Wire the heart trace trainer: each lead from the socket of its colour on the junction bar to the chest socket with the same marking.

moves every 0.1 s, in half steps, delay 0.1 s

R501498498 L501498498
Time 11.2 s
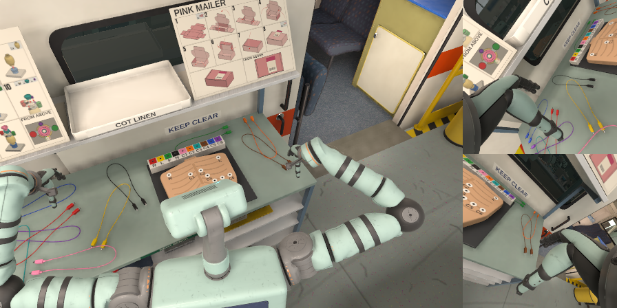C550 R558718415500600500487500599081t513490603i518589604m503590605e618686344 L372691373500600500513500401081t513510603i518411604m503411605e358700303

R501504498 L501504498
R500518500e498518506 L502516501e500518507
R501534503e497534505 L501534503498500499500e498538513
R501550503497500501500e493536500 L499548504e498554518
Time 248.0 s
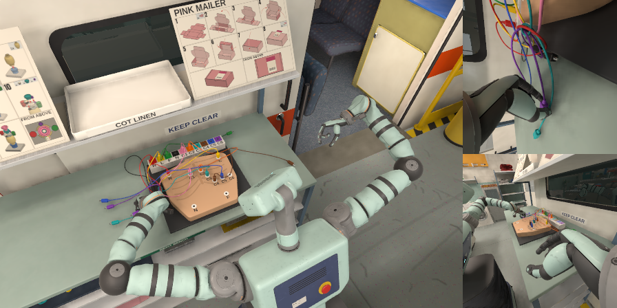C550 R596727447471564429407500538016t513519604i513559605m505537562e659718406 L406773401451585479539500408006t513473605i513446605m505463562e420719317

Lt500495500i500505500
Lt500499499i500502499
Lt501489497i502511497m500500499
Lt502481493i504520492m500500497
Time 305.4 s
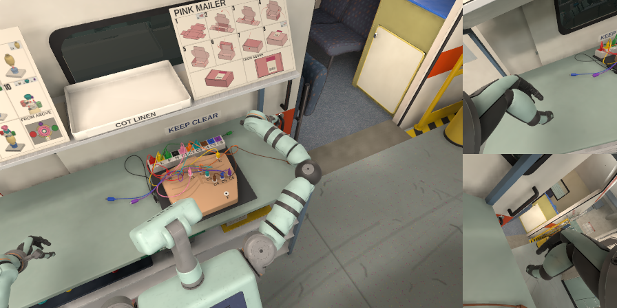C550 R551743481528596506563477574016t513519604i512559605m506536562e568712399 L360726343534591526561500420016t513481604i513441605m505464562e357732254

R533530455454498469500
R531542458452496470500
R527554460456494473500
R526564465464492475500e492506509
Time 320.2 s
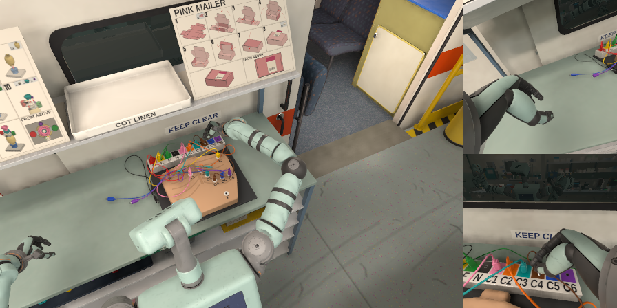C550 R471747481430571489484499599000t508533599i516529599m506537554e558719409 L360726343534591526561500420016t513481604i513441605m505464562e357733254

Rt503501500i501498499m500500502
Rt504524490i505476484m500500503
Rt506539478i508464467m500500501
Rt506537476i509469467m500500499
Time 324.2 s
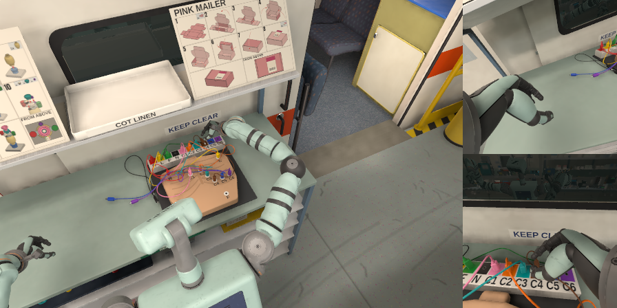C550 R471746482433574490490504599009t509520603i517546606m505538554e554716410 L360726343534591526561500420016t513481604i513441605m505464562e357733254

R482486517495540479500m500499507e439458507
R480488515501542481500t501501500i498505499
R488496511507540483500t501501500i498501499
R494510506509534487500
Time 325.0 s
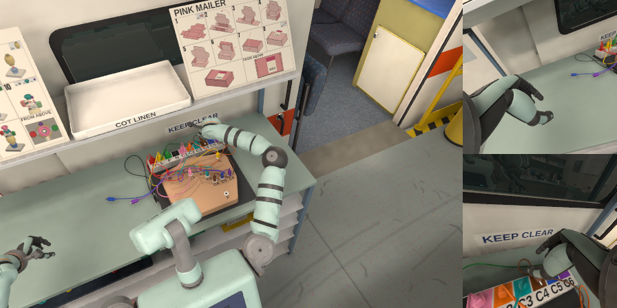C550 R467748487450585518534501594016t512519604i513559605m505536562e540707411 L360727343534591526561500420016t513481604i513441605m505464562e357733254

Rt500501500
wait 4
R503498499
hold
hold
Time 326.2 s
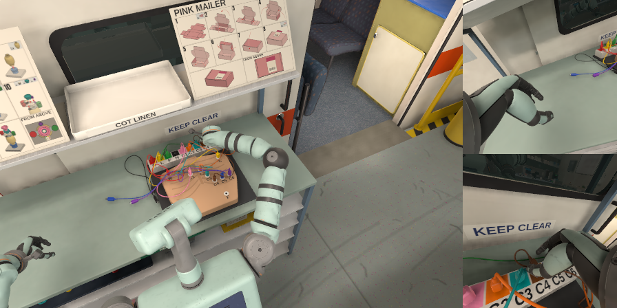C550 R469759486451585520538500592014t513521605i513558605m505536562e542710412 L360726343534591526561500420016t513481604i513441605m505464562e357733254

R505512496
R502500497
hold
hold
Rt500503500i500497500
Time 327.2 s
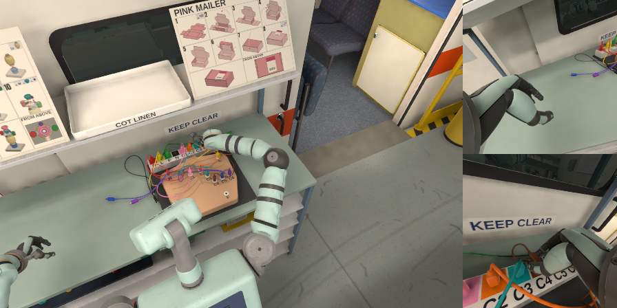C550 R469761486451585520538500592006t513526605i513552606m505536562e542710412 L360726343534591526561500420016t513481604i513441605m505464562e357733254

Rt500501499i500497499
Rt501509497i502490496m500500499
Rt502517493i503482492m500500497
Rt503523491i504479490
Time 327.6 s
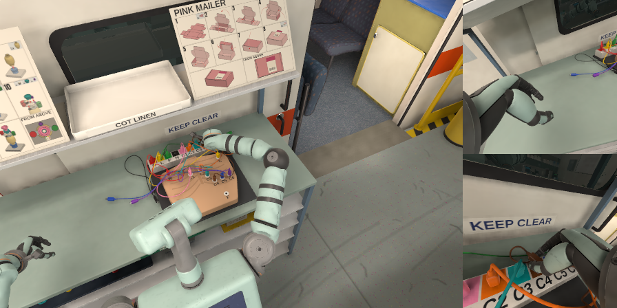C550 R469761486451585520538500592003t513527604i513549605m505537562e542710412 L360726343534591526561500420016t513481604i513441605m505464562e357733254

Rm500500497
Rm500500497
hold
Rm500500497
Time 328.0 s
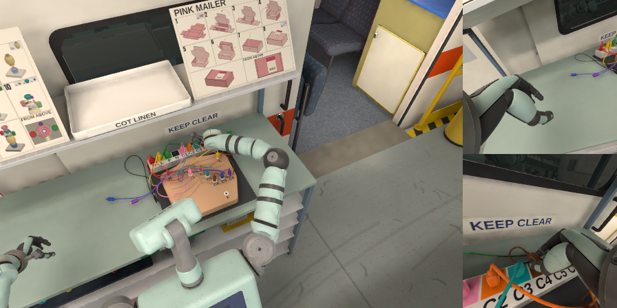C550 R469761486451585520538500592001t513529604i514549605m506537558e542710412 L360726343534591526561500420016t513481604i513441605m505464562e357733254

hold
R504494498e493496500
R510472499500498500500m500500498e499488494
R520448499501494498500
R554434498499486494500
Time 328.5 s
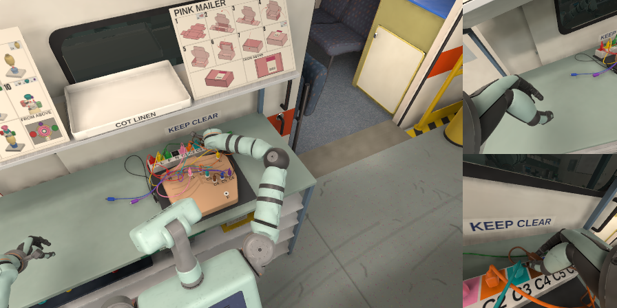C550 R470759486451585520538500593001t513529604i514549605m506537555e542709411 L360727343534591526561500420016t513481604i513441605m505464562e357733254

R589436497498478492500m500501498
R612456498498478492500
R624480499498480492500
R627492501498482492500
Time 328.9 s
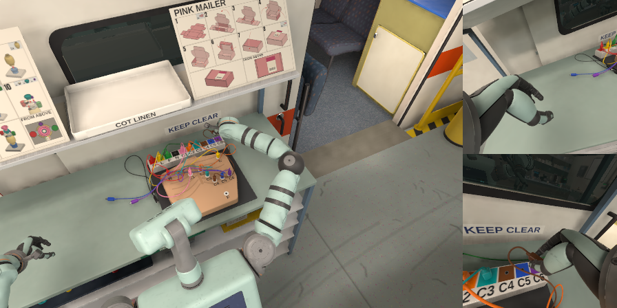C550 R487747486453588513525499597002t513529604i514549605m506538553e557709405 L360726343534591526560500420016t513481604i513441605m505464562e357733254

R625496500500482493500
R626498498499484494500
R626502498497484493500
R622512498498482492500
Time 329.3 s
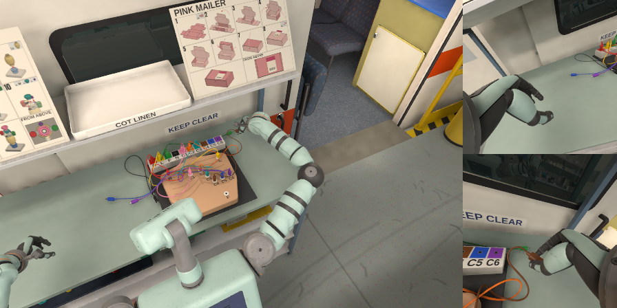C550 R515746486456590506512499599002t513529604i514549605m506538553e572716397 L360726343534591526561500420016t513481604i513441605m505464562e357733254

R616528499498480492500
R598560498498480492500
R572586498500482493500
R542592499500488493500
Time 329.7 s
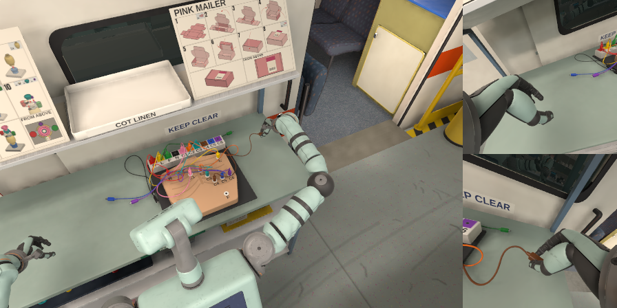C550 R539754486461592499498500600002t513529604i514549605m506538553e579721392 L360726343534591526561500420016t513481604i513441605m505464562e357732254

R518584498501492496500
R505558496
R501530498
R499510497
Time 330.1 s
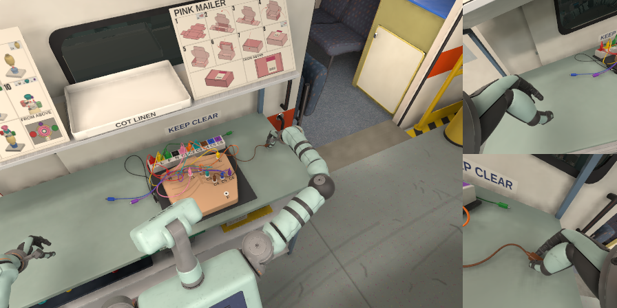C550 R546773486464593497491500600002t513529604i514549605m506538553e580724392 L360726343534591526561500420016t513481604i513441605m505464562e357732254

hold
hold
hold
R501498498
hold
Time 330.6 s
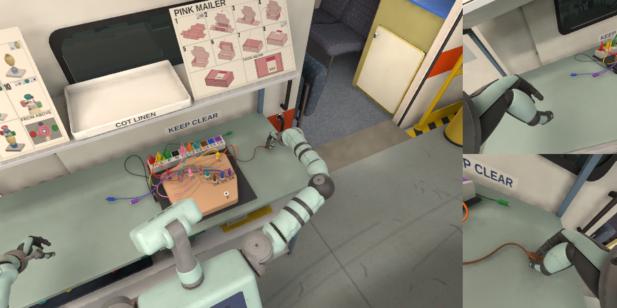C550 R546773486464593497491500600001t513529604i514549605m506538553e580724392 L360726343534591526561500420016t513481604i513441605m505464562e357732254

hold
hold
Rt502513495i502487495
Rt500502499i500498499
Rt500499500i500501500
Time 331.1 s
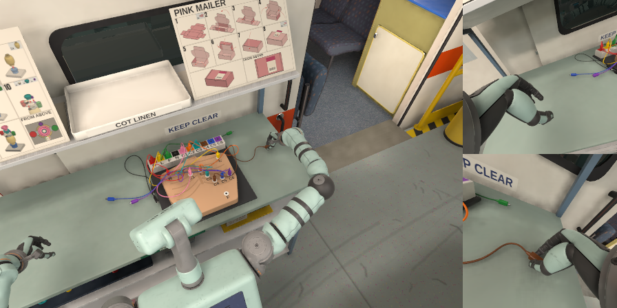C550 R546773486464593497491500600002t514529604i514550605m506538553e580724392 L360726343534591526561500420016t513481604i513441605m505464562e357732254

Rt500498500i500501500
Rt500498500i500502500
R498498499t500497500i500502500
Rt499492500i499508500m500499502
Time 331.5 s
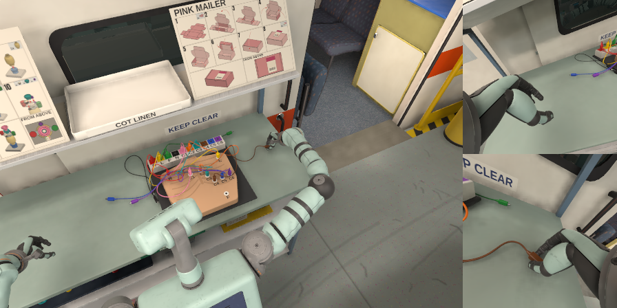C550 R546774486464593497491500600005t514527604i514551605m506538553e580724392 L360726343534591526561500420016t513481604i513441605m505464562e357732254

Rt499491500i499509500m500500505
Rt499491501i499510500m500500505
Rt499493501i499508500m500500505
Rt498494501m500500505
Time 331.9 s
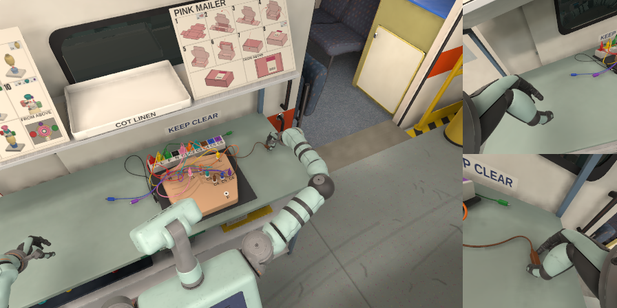C550 R546773486464593497491500600016t513520604i513560605m506537557e580724392 L360726343534591526561500420016t513481604i513441605m505464562e357732254

Rt499497500i500504500m500499505
Rt500508499i501492499m500499502
Rt501518496i502482497m500500498
Rt501525493i503476494m500500497
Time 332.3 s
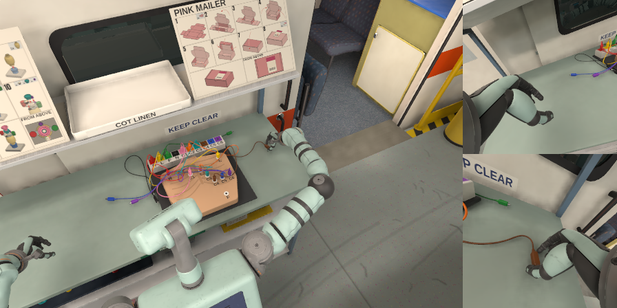C550 R546774486464593497491500600010t514524604i513557604m506536561e580724392 L360726343534591526561500420016t513481604i513441605m505464562e357732254

R498490499501500498500t501518494i502483495m500500497
R497466498500502493500t500509498i501492498m500500497
R492448497497506483500t500500501i500500501
R488440499494510469500t500496501i499503501m500500497
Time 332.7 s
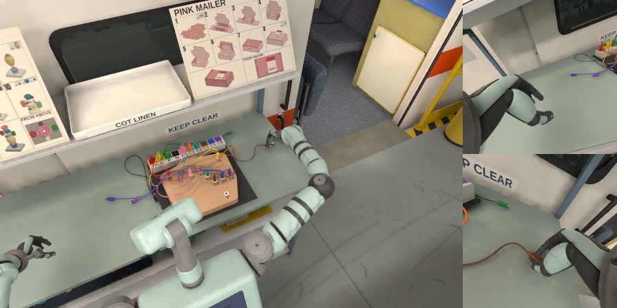C550 R545770486468595497492501600001t513530603i514552604m506537558e580723392 L360726343534591526561500420016t513481604i513441605m505464562e357732254

R484444502494516459500
R483460503494518455500t501501500i500499500m500500499
R479474505495518453500t500496500i500501500m500500501
R478482507494518452500t500492501i500505501m500500504
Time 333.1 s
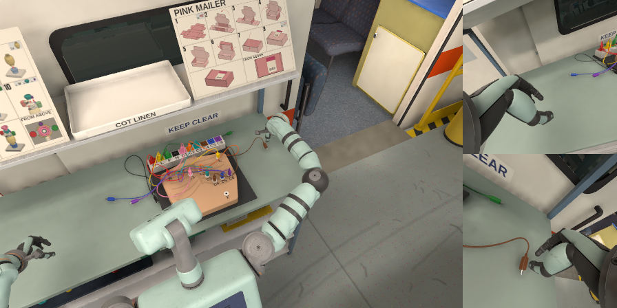C550 R543760487500600494507506600004t513528603i513553605m506537556e573719398 L360726343534591526561500420016t513481604i513441605m505464562e357732254

R477486506494518452500
R477490506494518452500e425474543
R479492505495518453500m500500502e420478543
R482494505495518453500m499500503
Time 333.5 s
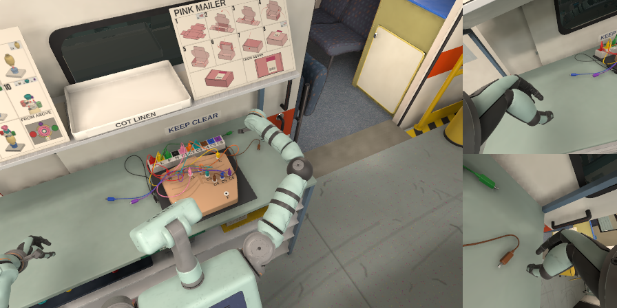C550 R539758488530595488520506598015t513520604i513559606m506537559e562715405 L360726343534591526561500420016t513481604i513441605m505464562e357732254

R486504503494516455500
R494518501495514461500
R501526498496512471500m500500501
R505522496498506482500
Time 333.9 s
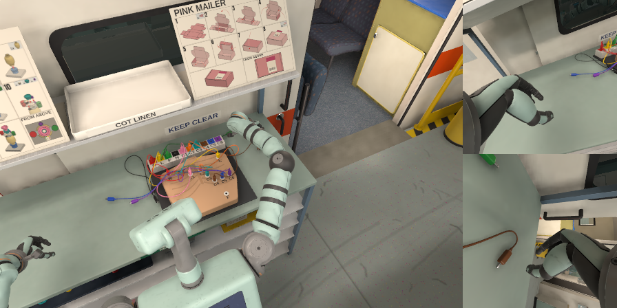C550 R538760489555581480533501594015t513520604i513559606m505536562e547714412 L360727343534591526561500420016t513481604i513441605m505464562e357732254

R506516494499502490500
R505506496
hold
hold
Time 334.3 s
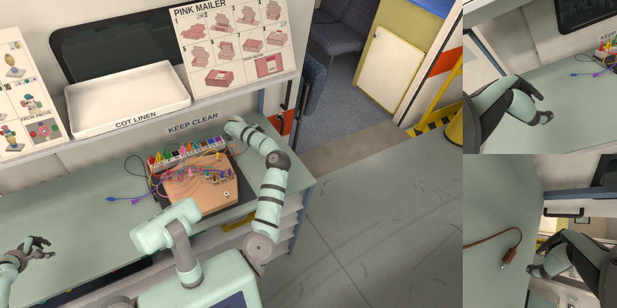C550 R539763489560577478535499594015t513519604i513559606m505536562e544716414 L360726343534591526561500420016t513481604i513441605m505464562e357733254

hold
B501496500
B502486500
B504475500
B506464500
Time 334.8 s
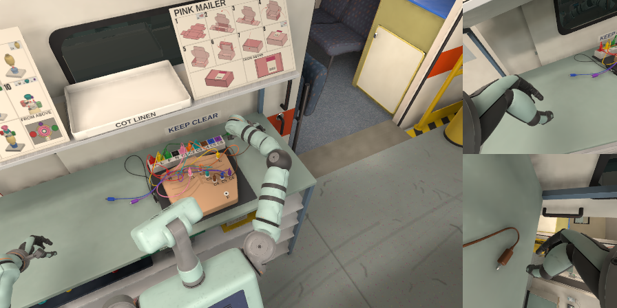C550 R541762490560577478535499594015t513519604i513559606m505536562e546716415 L362727345534590526561500420016t513481604i513441605m505464562e359732255

B507454500
B508446500
B510442499
B510438499
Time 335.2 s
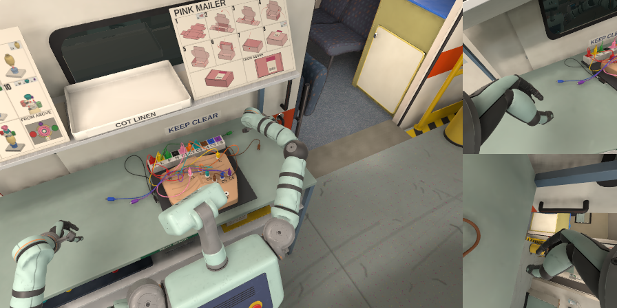C550 R562763505560577478535500594015t513519604i513559606m505536562e568716430 L383726359534591526560500420016t513481604i513441605m505464562e380732270

B510436500
B510436500
B510438500
B509444500
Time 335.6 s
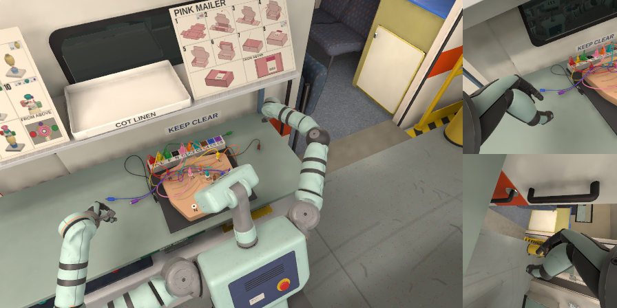C550 R586764521560577478535500594015t513519604i513559606m505536562e591716446 L407726376534591526560500420016t513481604i513441605m505464562e404733286

B508450500
B507458499
B505468499
B503479500
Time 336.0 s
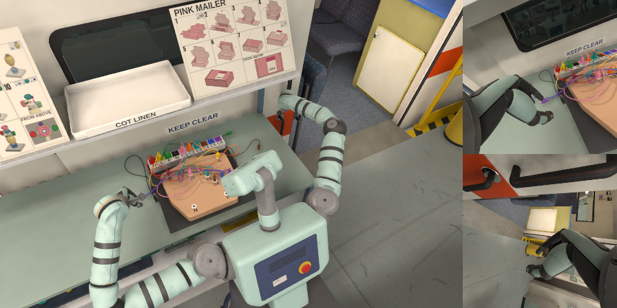C550 R601764531560577478535500594015t513519604i513559606m505536562e604716455 L422726386533591525560500420016t513481604i513441605m505464562e416733295

B502491500
hold
hold
hold
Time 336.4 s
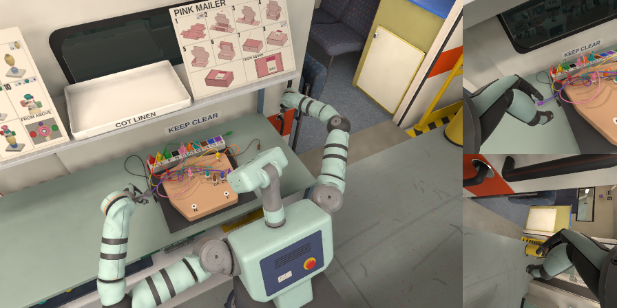C550 R603763533560577478535500594015t513519604i513559606m505536562e609716458 L424726388534591526560500420016t513481604i513441605m505464562e421733299

hold
hold
hold
hold
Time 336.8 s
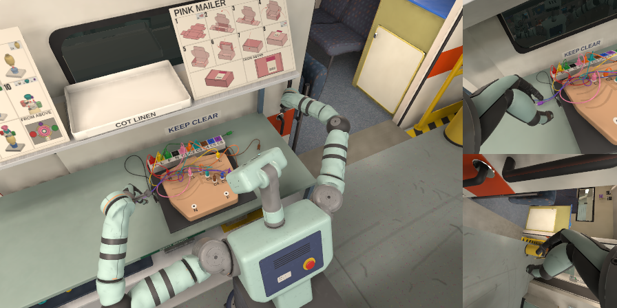C550 R604763533560577478535500594015t513519604i513559606m505536562e609716458 L424726388534591525560500420016t513481604i513441605m505464562e421732299

R496472499502498511500
R491448503504496522500
R484440506510492536500
R476446508515490546500
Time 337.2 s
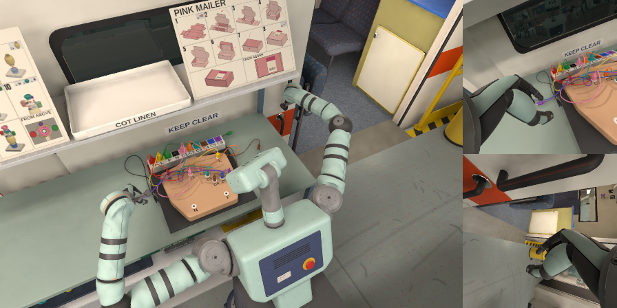C550 R601757534551584481533501594015t513519604i513559606m505536562e611714457 L424726388534591526560500420016t513481604i513441605m505464562e421733299

R469458510520488549500
R464470514522488549500
R460480516528486545500
R456488519534484542500
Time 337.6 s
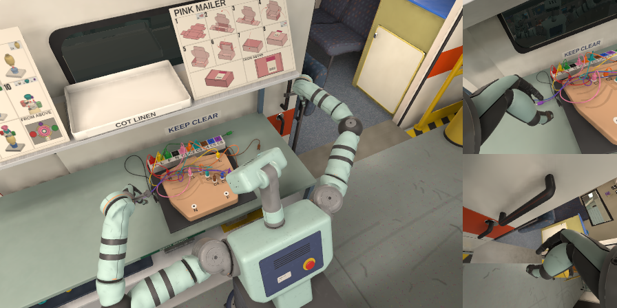C550 R591749538515599501523495597015t513519604i513559606m505536562e621713452 L424726388534591526560500420016t513481604i513441605m505464562e421732299

R453492516536484539500
R451496515538482537500
R449498514540478534500
R446500512542474531500
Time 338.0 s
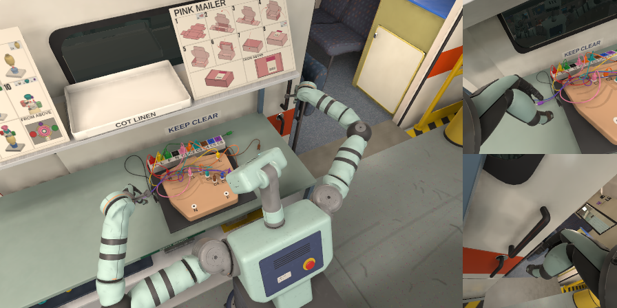C550 R581748543489596526515476596015t513519604i513559606m505536562e627716449 L424726388534591526560500420016t513481604i513441605m505464562e421732299

R442502507541470528500
R440502500539466524500e511516498
R438500492536462522500
R435496485533458520500
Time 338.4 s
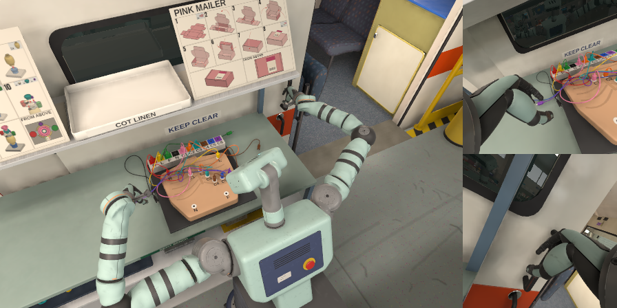C550 R567748545463580547501450587015t513519604i513559606m505536562e632720447 L424726388534591526560500420016t513481604i513441605m505464562e421732299

R434492480529454517500
R434488472524450514500
R437488465519448511500
R439490461514446507500
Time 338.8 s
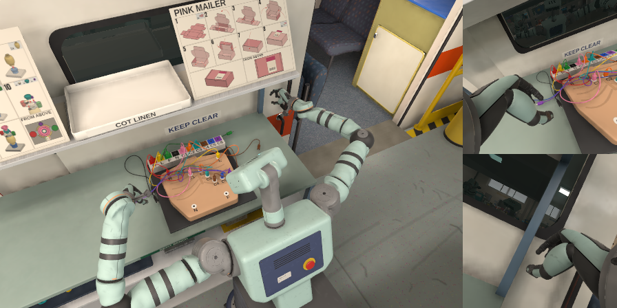C550 R552745540438565544480433571015t513519604i513559606m505536562e633726449 L424726388534591526560500420016t513481604i513441605m505464562e421732299

R444496458508444503500
R448502453503442499500
R454508450498444496500
R461514450492446490500
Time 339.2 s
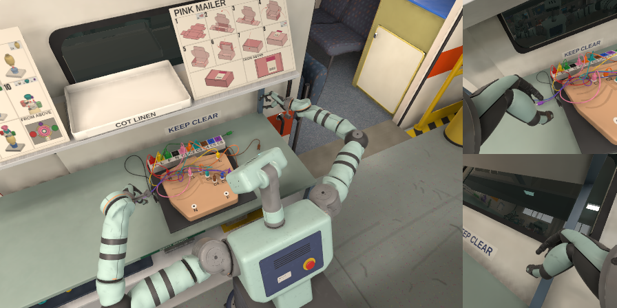C550 R540745530424563518455429554015t513519604i513559606m505536562e630731452 L424726388534591526560500420016t513481604i513441605m505464562e421732299

R469518450487448484500
R475520452482450480500
R484522453478454475500
R491524456476458472500
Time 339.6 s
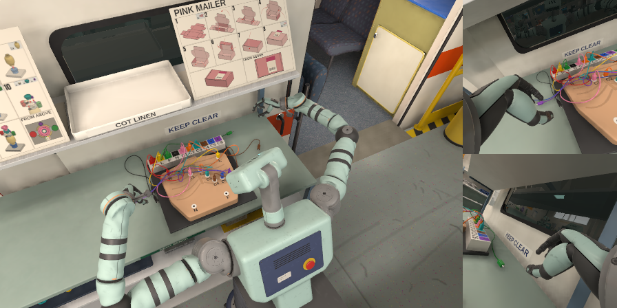C550 R533751517435573479425445537015t513519604i513559606m505536562e618728458 L424726388534591526560500420016t513481604i513441605m505464562e421732299

R499522458474464468500
R504522462470468465500
R507524464468474462500
R511528466468478462500
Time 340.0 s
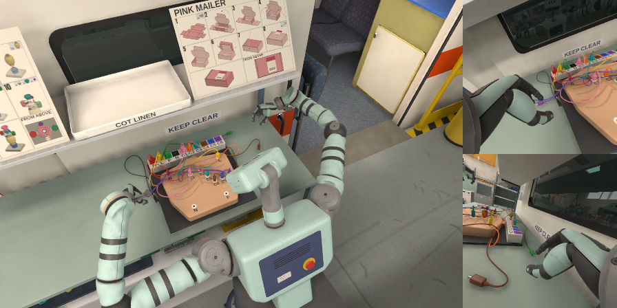C550 R534756509460578453409469527015t513519604i513559606m505536562e609727461 L424726388534591526560500420016t513481604i513441605m505464562e421732299

R511534462471484464500
R507538457477490470500
R506528463486494481500
R503516473494496491500
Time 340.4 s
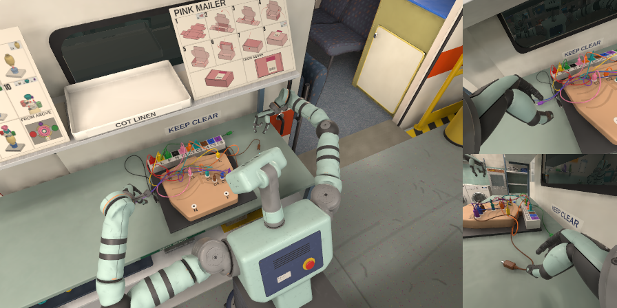C550 R537764501484574435402497520015t513519604i513559606m505536562e602726463 L424727388534591525560500420016t513481604i513441605m505464562e421732299

R502506487
hold
R501498498500500500500
hold
hold
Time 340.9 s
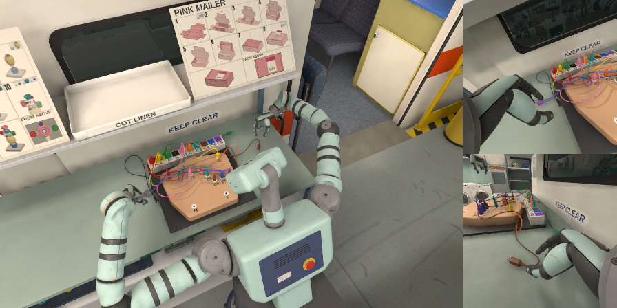C550 R537766499487573433402500519015t513519604i513559606m505536562e603726463 L424726388534591526560500420016t513481604i513441605m505464562e421732299

R498510482
R495522465
R493528457
R493528457
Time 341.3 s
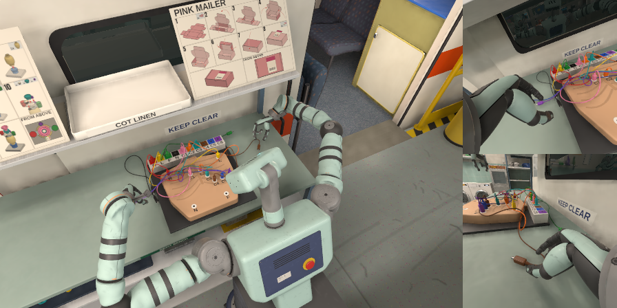C550 R536770493487573433402500519015t513519604i513559606m505536562e607726462 L424726388534591526560500420016t513481604i513441605m505464562e421732299

R496520466
R499510480
hold
R501498496
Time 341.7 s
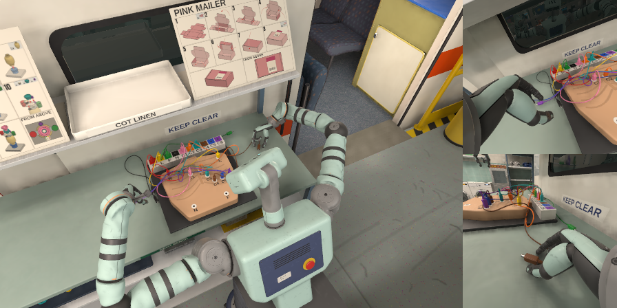C550 R535774488487573433402500519015t513519604i513559606m505536562e610727461 L424726388534591526560500420016t513481604i513441605m505464562e421732299

Rt499500500
hold
Rt499502500i499496499
Rt500505500i500494500
hold
Ri500495500
Rt499504500i500494500
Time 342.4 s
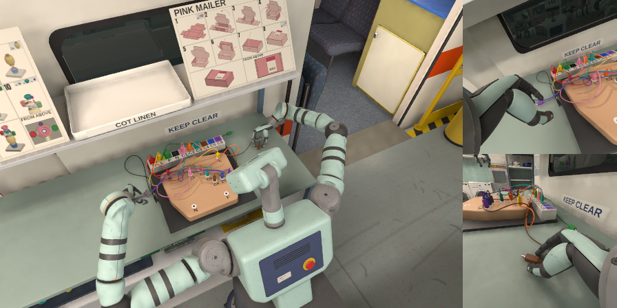C550 R535774488487573433402500519010t513523604i513555606m505536562e610727461 L424726388534591526560500420016t513481604i513441605m505464562e421732299

Ri500494500
Rt499504500i500494500
Rt500504500i501493500
Rt500503499i501495498
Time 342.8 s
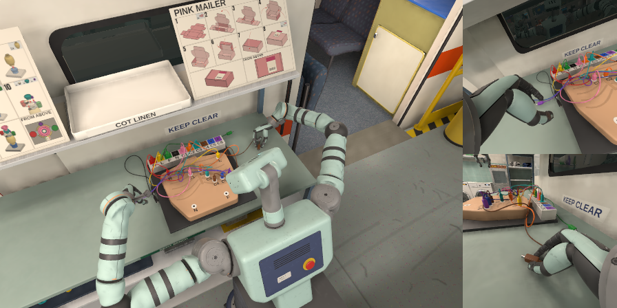C550 R535773488487573433402500519004t513526605i513549606m505536562e610727461 L424726388534591526560500420016t513481604i513441605m505464562e421732299

Rt501512496i503487494m500500498
Rt502520492i504480490m500500497
hold
R501498498t501517494i502484493m500500497
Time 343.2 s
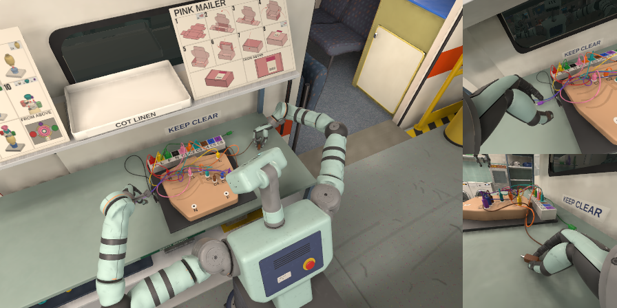C550 R535774488487573433402500519002t514527604i514547605m505536560e610727461 L424726388534591526560500420016t513481604i513441605m505464562e421732299

Rt500510497i502491497m500500497
hold
Rm500500497
hold
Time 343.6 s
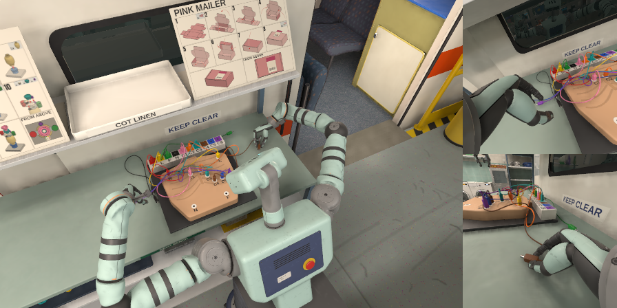C550 R535774488487573433402500519002t514527604i515548606m505536557e610727461 L424726388534591526560500420016t513481604i513441605m505464562e421732299

R501494498t500511497i501488496m500500497
R501472498502500501500t500512496i501487495
R501444498502498504500t501512496
R498412496509492508500m500501498
